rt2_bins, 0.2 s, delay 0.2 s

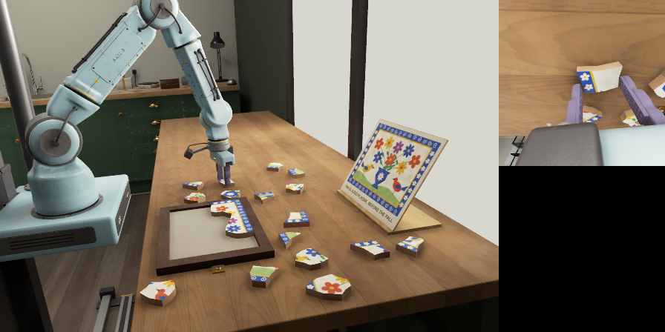R 468 147 22, 0 0 -100, 24 -97 0, 51. Base. Camera 358 -933 397, 18 94 -30, 98 -20 -5

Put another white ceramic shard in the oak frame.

0 128 128 127 128 128 128 125 128 128 128
